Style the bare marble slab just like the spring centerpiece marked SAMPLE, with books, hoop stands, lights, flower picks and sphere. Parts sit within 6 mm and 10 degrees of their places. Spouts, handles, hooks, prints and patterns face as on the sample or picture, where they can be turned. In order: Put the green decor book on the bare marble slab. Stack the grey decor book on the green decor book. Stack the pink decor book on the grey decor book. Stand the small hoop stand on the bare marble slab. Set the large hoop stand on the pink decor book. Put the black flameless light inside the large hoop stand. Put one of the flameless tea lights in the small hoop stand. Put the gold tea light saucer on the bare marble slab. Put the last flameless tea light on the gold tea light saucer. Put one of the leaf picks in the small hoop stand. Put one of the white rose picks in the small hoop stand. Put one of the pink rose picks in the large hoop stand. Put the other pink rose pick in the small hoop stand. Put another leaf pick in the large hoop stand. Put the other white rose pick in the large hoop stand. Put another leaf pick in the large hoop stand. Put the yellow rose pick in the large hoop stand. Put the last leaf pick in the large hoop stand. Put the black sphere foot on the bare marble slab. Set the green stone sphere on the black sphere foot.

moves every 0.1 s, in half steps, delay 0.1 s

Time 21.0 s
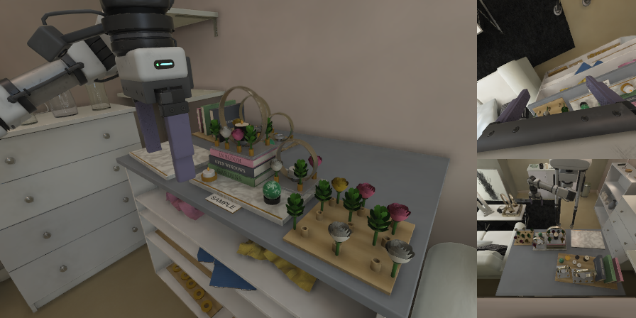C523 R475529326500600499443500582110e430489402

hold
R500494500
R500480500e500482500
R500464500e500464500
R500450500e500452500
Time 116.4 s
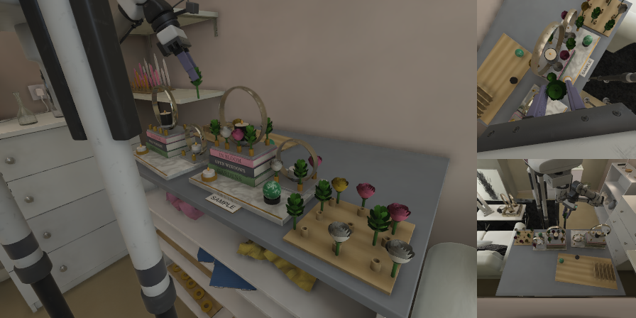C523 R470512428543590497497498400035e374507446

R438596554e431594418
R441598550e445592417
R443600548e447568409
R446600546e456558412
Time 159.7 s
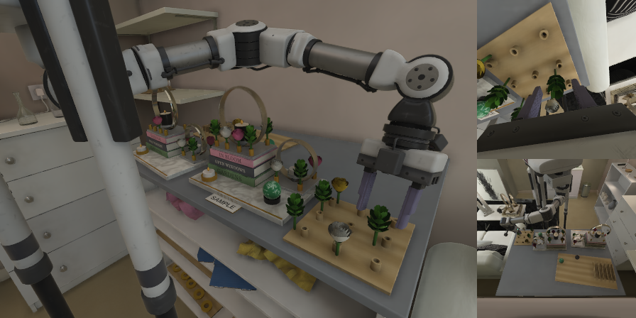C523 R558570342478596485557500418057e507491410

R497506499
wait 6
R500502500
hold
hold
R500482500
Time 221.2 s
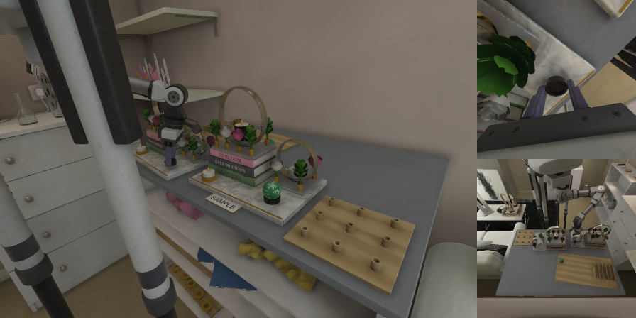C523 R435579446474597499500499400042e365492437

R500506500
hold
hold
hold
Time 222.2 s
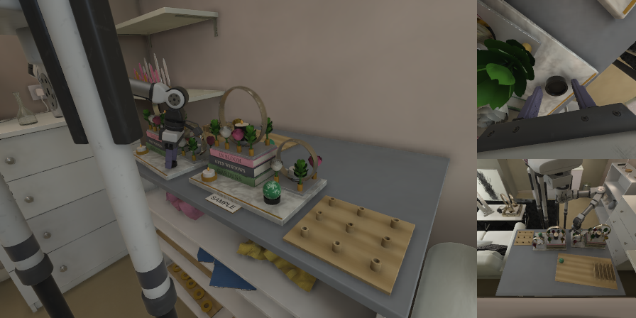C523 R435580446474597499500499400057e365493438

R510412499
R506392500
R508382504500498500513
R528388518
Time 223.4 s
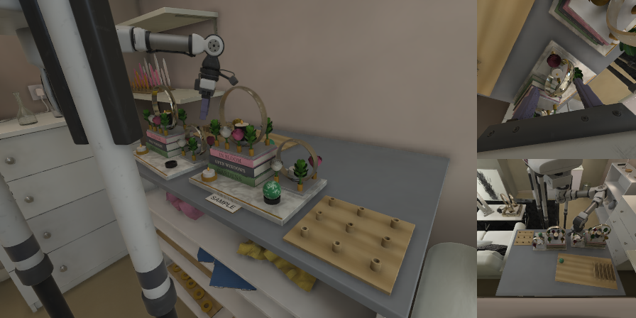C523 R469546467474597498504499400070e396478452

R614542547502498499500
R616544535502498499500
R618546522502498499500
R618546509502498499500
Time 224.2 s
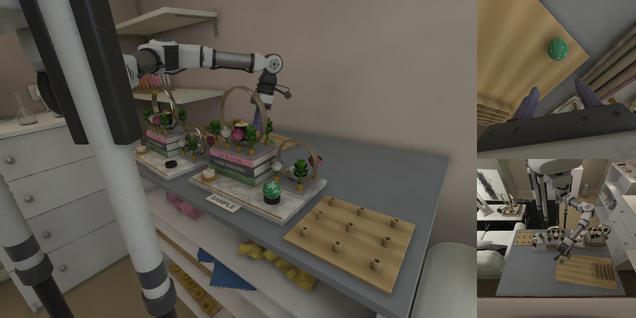C523 R516564477473596497507499400070e445493459

R548522487
R525512493
R508506497500500500500
hold
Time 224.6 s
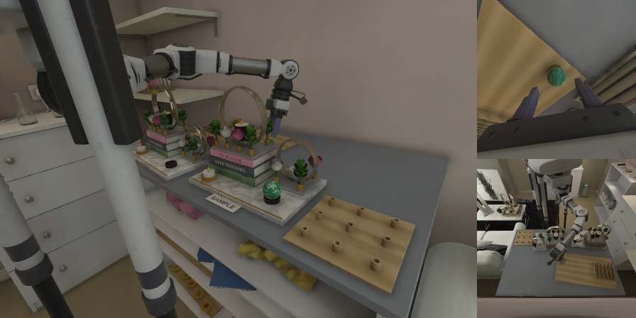C523 R528569474474596498508500400070e456497457

hold
R496516499
R491534499
R487546500
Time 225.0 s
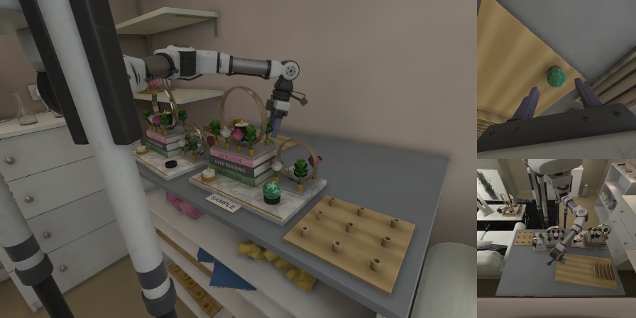C523 R527570474474596498508500400070e455498457

R487546500500500500470
R489542500
R491534499
R494522500
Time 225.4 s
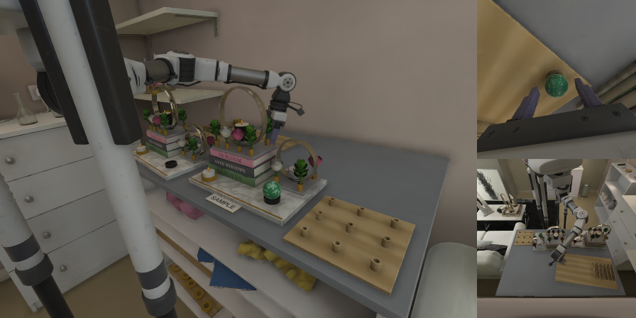C523 R525579474474596498508500400070e454502458

hold
hold
R500502500
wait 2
R497482499
R495460498
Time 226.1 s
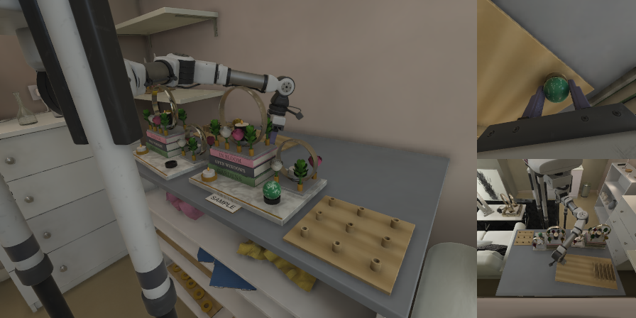C523 R524582474474596498508500400045e453503458

R481430494
R464410489500502500500
R450396486
R443392482
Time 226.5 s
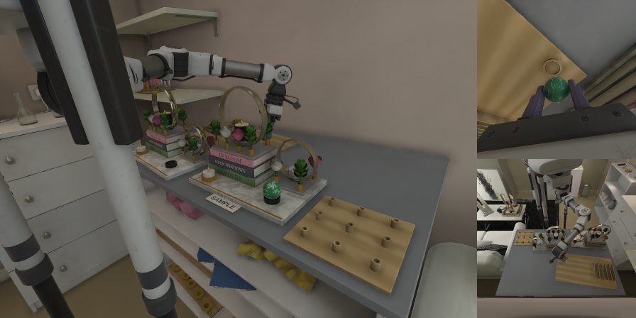C523 R520569473474597498507500400045e448496459

R431398480498502501500
R419408475
R405426470498502501500
R393442468501502502500
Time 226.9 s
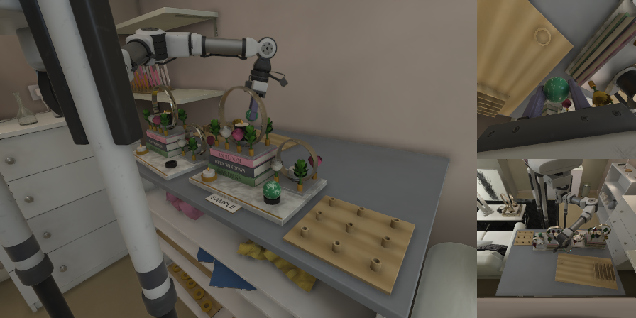C523 R506548469475597498506500400045e432483459

R386458464501502502500e388472482
R381472463498502501500e383482475
R380486462498502501500
R379496462498502501500
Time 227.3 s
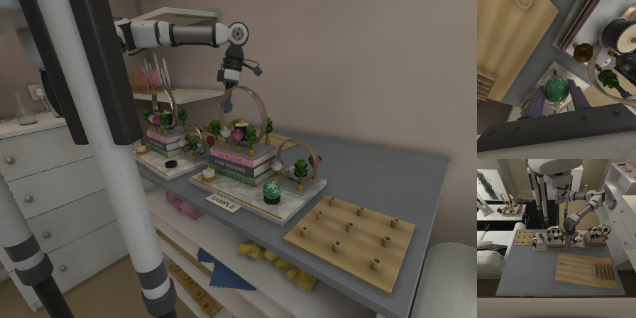C523 R483539461475597499504500400045e408476455

R381510463498502501500
R384526465498502501500
R391548466
R402566469500502500500
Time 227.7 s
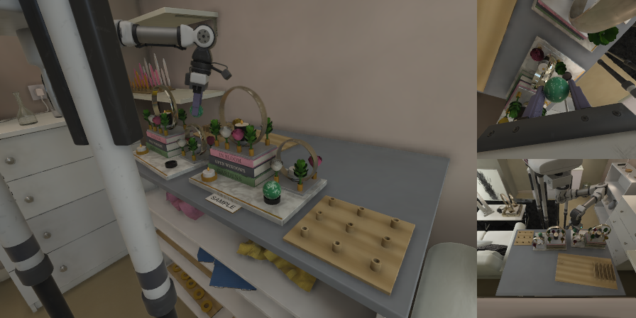C523 R459541454475597499502500400045e384475446

R417586474500504500500
R433600477
R447600483
R457590487500502500500
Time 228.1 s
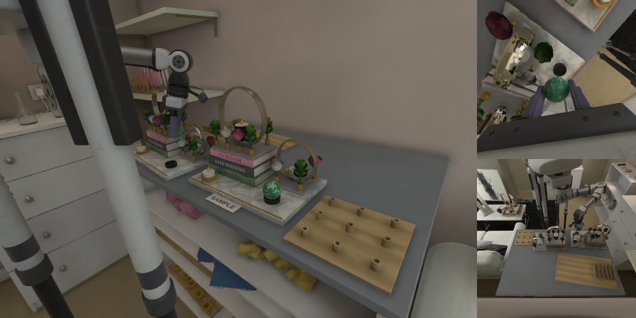C523 R441558448475597499500500400045e367484437

R474570492
R487548494
R497524499
R500508500
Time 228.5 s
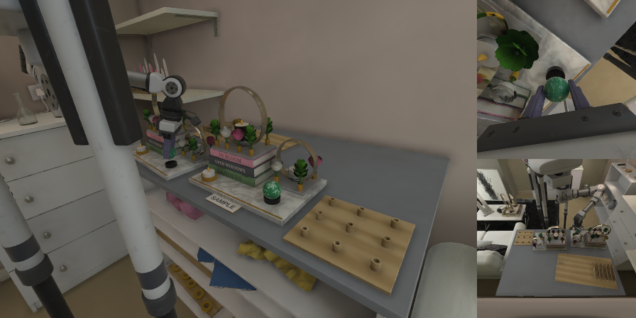C523 R435573446475597500500500400045e363491435

hold
hold
R500506500501500502500
R500512500
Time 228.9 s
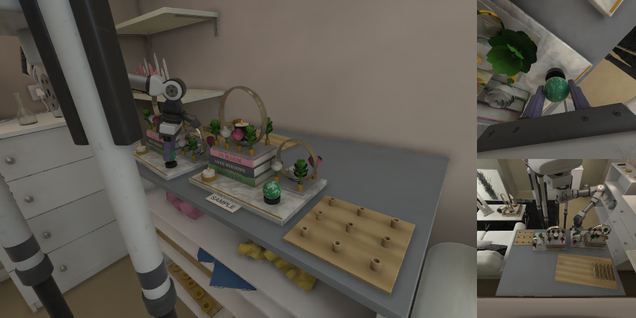C523 R435575446475597500500500400045e363491435

R500514500
R500510500500500500515
R500506500
hold
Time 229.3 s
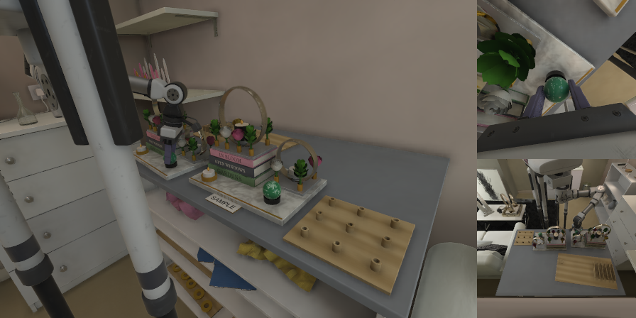C523 R435577446474597500499500400045e364493436

hold
hold
hold
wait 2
R503484501
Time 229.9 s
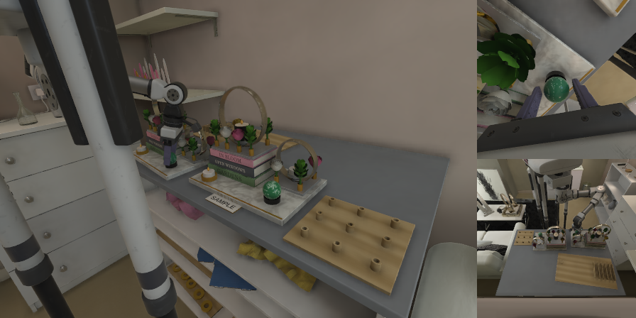C523 R435577446474597500499500400060e364493436

R507468502
R512452498e506482500
R511442496500500500540
R499430485500500500540
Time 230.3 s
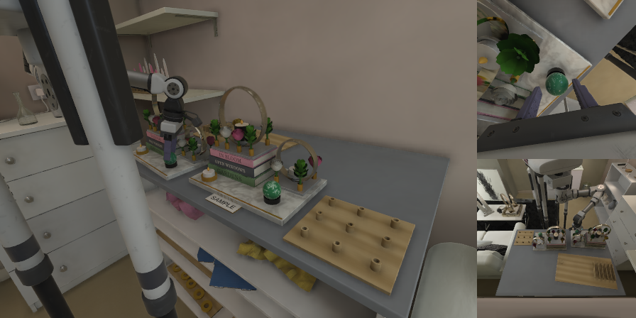C523 R436572446474597500500500400060e364490436

R485424476500500500540
R473428465498500501540
R468438464498500501530
R473454471
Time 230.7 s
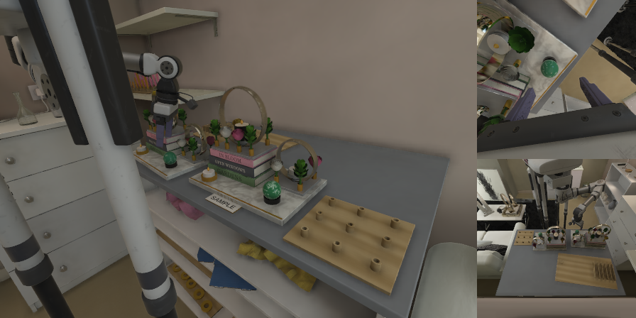C523 R434556441475597500499500400094e361482430

R483468481
R490484491
hold
hold
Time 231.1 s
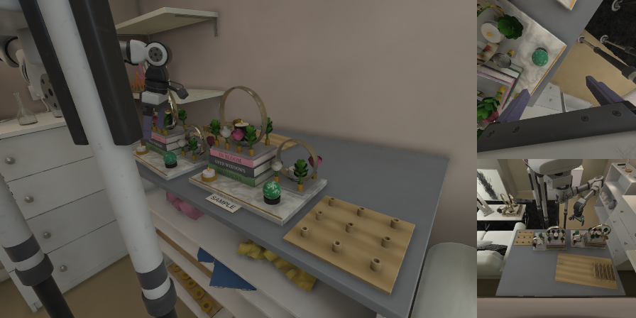C523 R429549437475597500499500400110e356478422

hold
hold
hold
hold
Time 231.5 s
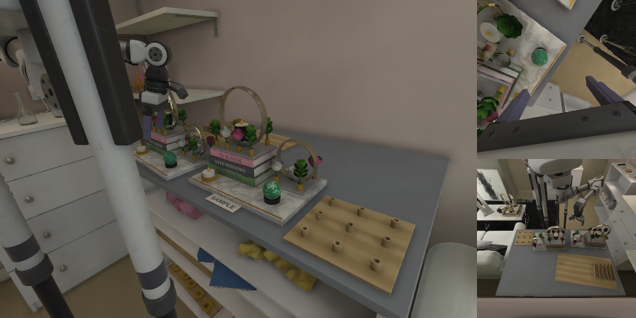C523 R429549437474597500499499400110e356478423

hold
hold
hold
hold
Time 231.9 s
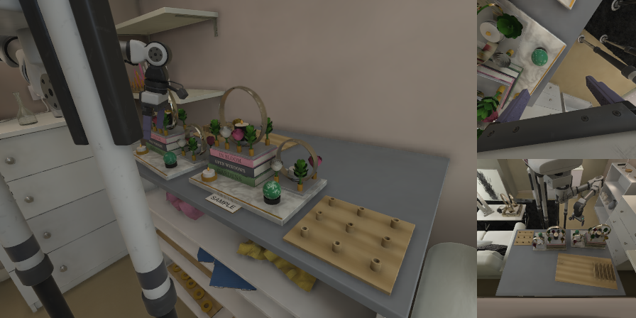C523 R429549437474597500499499400110e356478423

done
